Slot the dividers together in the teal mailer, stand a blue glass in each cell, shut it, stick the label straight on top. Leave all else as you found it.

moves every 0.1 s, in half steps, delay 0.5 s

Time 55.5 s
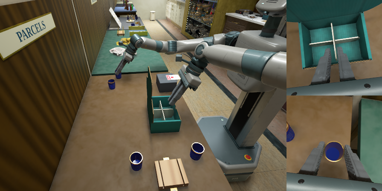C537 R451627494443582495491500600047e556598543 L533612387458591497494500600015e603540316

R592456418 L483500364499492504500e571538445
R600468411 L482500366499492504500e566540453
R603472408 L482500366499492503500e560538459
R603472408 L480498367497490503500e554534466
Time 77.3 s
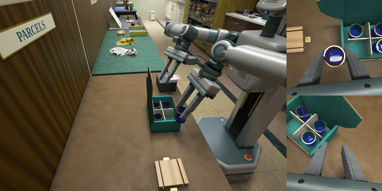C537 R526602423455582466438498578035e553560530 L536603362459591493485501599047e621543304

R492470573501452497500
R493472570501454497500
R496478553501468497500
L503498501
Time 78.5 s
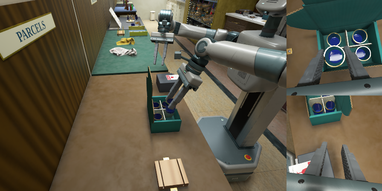C537 R522592449485585449404500528035e560565558 L529605377458590497493500600047e609540312

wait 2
L505520502
L508544504
L507568502502500499500
L504578501
L503582501e482536498
L503578501e483532500
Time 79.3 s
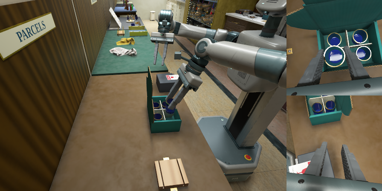C537 R523592449485585449404500528035e560565558 L529605376458590497493500600047e609540312

L503562503
L503542501
L503522501
L503508501
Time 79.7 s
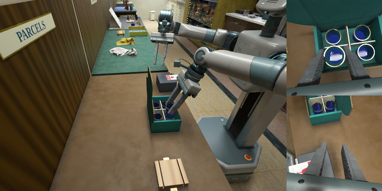C537 R523592449485585449404500528035e560565558 L529615377458591497493500600047e608545311

hold
hold
hold
hold
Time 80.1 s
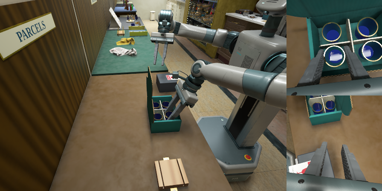C537 R523592449485585449404500528035e560565558 L529626377458591497493500600047e606549310

L503500501500500500510
L503500501500500500507
hold
hold
L503482501
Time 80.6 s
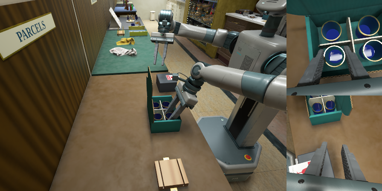C537 R523592449485585449404500528035e560565558 L529627377458591497493500600047e606550310

L503458501
L506428498499504498500
L513404493497510499500e526460497
L514402486497520497500
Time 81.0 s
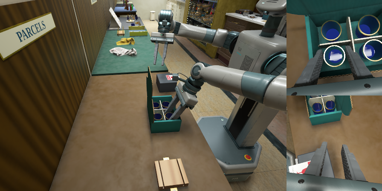C537 R523592449485585449404500528035e560565558 L529628377458591497493500600054e606550310

L509414478496532495500
L502434470494542494481
L495448463494546494500
L492456465493548492500
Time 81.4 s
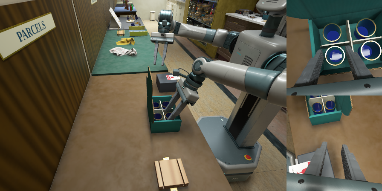C537 R523592449485585449404500528035e560565558 L530621376458591498494500600054e607548310

L492458465493546492500
L492458465493548492500
L492458465494548494500e504498499
L492460465494548494500e499494503
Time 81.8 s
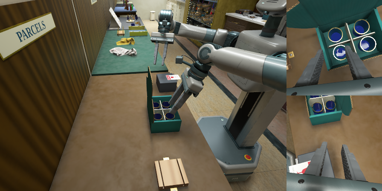C537 R523592449485585449404500528035e560565558 L531607372461592503512502599037e613544308

L490458465494546494500
L488460466493546492500
L487462469493548492500
R501498502 L487464469493548492500
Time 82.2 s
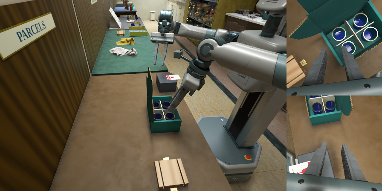C537 R523592449485585449404500528035e560565558 L529600366467594509539505592035e616545306

L485464469494548494500
L483464470494546494500
L480466473492548494500
R490494489503492501500 L475470477492548494500
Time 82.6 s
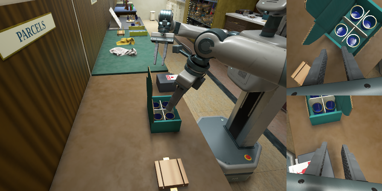C537 R523592449485585449404500528035e560565558 L527594360474595514562505578035e617544306

R468484465508480499500 L470472481492548494500
R447476440512468498500 L463478486493546492500e440482553
R436470427514462497500 L456482490493546492500
R431470425515460499500 L451488494493546492500
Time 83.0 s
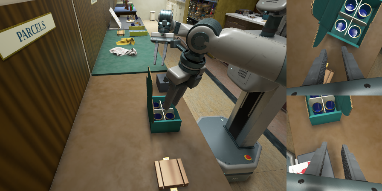C537 R522592449485585449404500528035e560565558 L524588355482597517581505558035e613543309

R431468427515460501500 L451488499492546494500
R444472439511466502500 L458490502492540496500
R467480461507478502500 L475492502
L490494501497512499500
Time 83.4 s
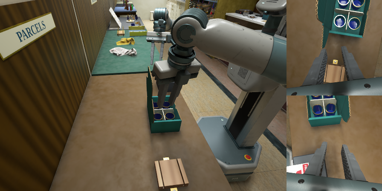C537 R517589443492587451401500517035e557563550 L519584351491598517594503534035e605540314

hold
L503496503
hold
hold
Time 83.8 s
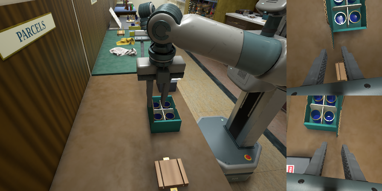C537 R506585431503591458400501495035e553556524 L510583351499599515600500509035e594538325

R501498502
R499498504 L502498506 B500502499
R500498506 L501496508 B499503499
R501498508 L501498508 B499504499
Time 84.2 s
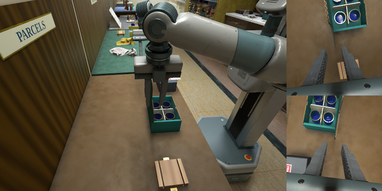C537 R505584430503591459400500492035e553554519 L510583351499599514600500506035e592538328

R500498511 L501498510500498500500 B498505499
R498498513 L500496513 B498507498
R497498514 L501496515 B498508497
R497498514500498500500 L499496515 B498509497
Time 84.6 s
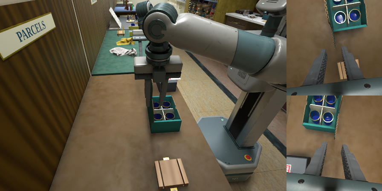C537 R504584430503591458400500492035e553555519 L510583351499599514600500506035e592538327

R493498517 L498498518500498500500 B497510497
R494498519 L499498520 B497511497
R495498521500498500500 L501498521 B496512496
R493498522 L499498522500498500500 B496513496
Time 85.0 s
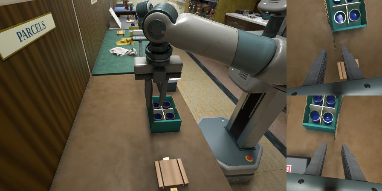C537 R505584430503591458400500493035e554555518 L510583350499599514600500506035e592538326

R494498524500498500500 L498498524 B496514496
R494498524 L498496524500498500500 B496514496
R492498524500498500500 L498498524500498500500 B496514495
R490498527500496500500 L499498526500496500500 B496515495
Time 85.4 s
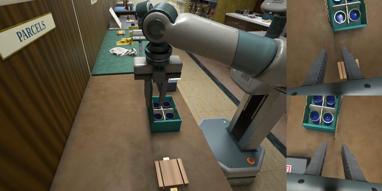C537 R504584430503591459400500493035e556555516 L510583350500599514600500506035e591538324

R490498527 L497498529 B496516495
R490498527 L497498529 B495516495
R490498527500498500500 L497498529500498500500 B495516495
R489498529500498500500 L497496529 B495517495
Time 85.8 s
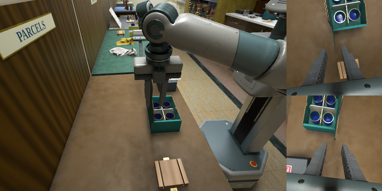C537 R505585430503591459400500493035e560555512 L510583350500599514600499506035e590538320

R489498529 L497496529499496503500 B496517495
R490498527501498502500 L497498527 B496516495
R490498527501496502500 L497498529 B496516495
R491498529 L498498530500498500500 B495516495
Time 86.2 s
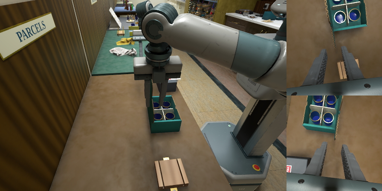C537 R505585430503591459400500493035e562555509 L510583350500599514600499506035e589537317

R492498526 L499498528 B495516495
R492498526500498500500 L499498526500496500500 B496515495
R492498524 L498498524 B496515495
R490498525500498500500 L496498525 B496514496
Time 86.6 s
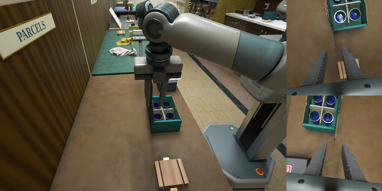C537 R504584430503591459400500493035e566555505 L510583350499599514600500506035e588537313

R492498524500498500500 L498498524500498500500e488494521 B496513496
R494496524 L500496523 B497512496
R495498521500498500500 L499496522500498500500 B497512496
R494500519 L499498520 B497511497
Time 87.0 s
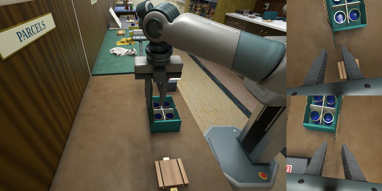C537 R505584430503591459400500493035e570555500 L510583350499599514600500506035e587537310

R495500517500498500500 L498498518500498500500 B497510497
R497498516 L500498517 B497509497
R497498516 L502496516 B498508497
R498498513 L500498513 B498506498
